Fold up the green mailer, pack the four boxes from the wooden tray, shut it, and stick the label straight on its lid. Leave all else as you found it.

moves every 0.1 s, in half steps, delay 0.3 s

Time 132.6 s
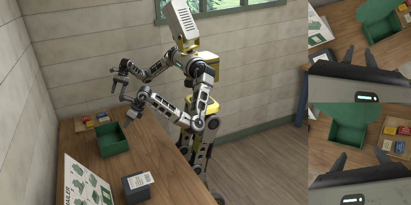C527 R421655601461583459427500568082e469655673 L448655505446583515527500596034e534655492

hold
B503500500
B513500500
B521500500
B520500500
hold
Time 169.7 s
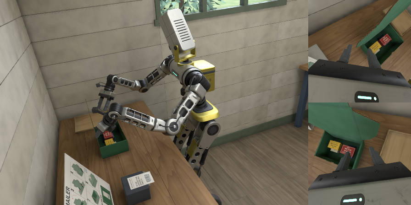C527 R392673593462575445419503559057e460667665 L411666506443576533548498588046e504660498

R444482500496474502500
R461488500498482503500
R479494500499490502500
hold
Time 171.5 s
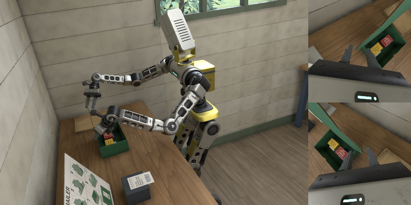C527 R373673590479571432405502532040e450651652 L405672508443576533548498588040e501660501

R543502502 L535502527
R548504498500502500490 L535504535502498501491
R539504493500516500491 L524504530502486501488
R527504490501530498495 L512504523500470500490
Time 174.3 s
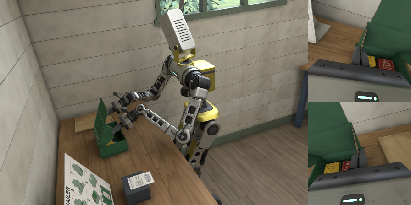C527 R399684584412532465463500593002e482689662 L420683531414539466463500593002e525689515

R509520505493502519500 L511520502493498519500
R510518503493502517500 L510518503493498517500
R507512504497502510500 L508512502497500510500
hold
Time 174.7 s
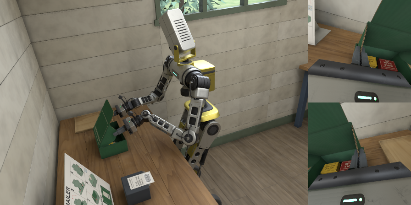C527 R401688585408516463463500593002e491693664 L422687531409523465464500593002e533692516

hold
hold
hold
L503500502501500498510
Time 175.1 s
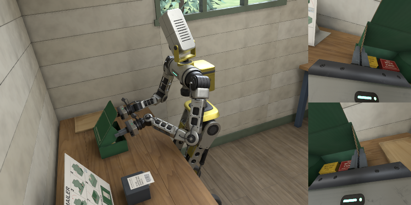C527 R402689585408511463463500593002e494694663 L423688532408518464464500593002e535692516

L517496507496504495500
L531488514489512491506
L537476517484518488500
L537466517480524486500
L529458514479526485500
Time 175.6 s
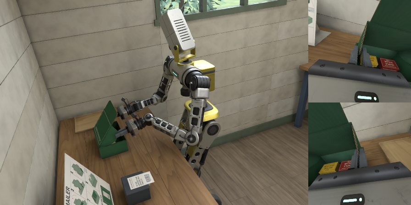C527 R402689585408511463463500593002e494694663 L425688533408520466466503594018e537692514

L522454510478526487500
R500502500 L518452508478524487500
L517452507477524484503e478448443
L515450506477526484500
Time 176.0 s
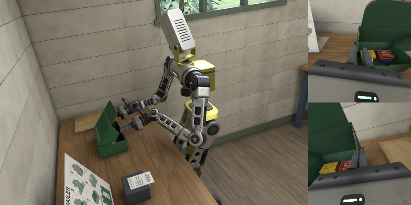C527 R402689585408511463463500593002e494694663 L433680536405525480485520597018e539685502

L516450505479526485500
L513452505479526485500
L509456508479526485500
L503460511479524485500
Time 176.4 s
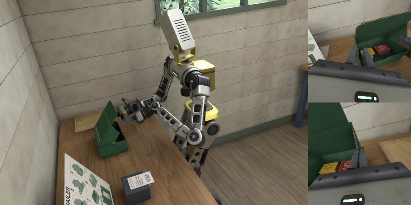C527 R402689585408511463463500593002e494694663 L437669538406533493506538592021e534674491

L496462511477524484503
L485468514477526484500
L476472516479526485503
L468474518479524485500
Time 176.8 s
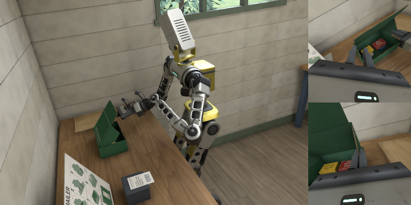C527 R402689585408511463463500593002e494694663 L438660540410544503528550582021e527663485

L462476517479524485500
L458478520479526485500
L458478520479526485500
L458478520479526485503
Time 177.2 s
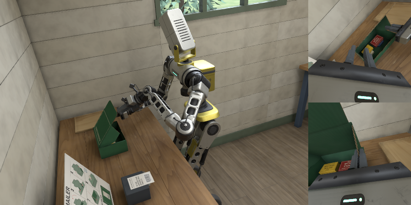C527 R402689585408511463463500593002e494694663 L433653543417555511548559565025e516654486

L459478518479524485500
L462480517479522488500
L468488516483520490500
L481520509490512494500
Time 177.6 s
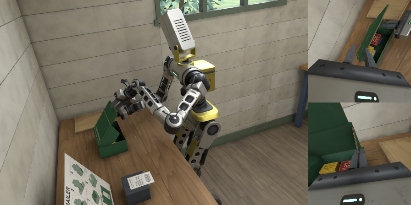C527 R402689585408511463463500593002e494694663 L423649547427566517566561544028e504646491

L496550502497504498500
L512556503
L521544508500500500509
L518538508
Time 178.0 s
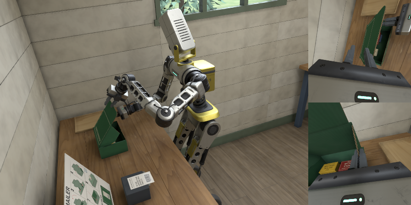C527 R402689585408511463463500593002e494694663 L418650550434573518574560529028e500644494

L513542505500500500523
L503552502
L495558497501498498518
L480558491
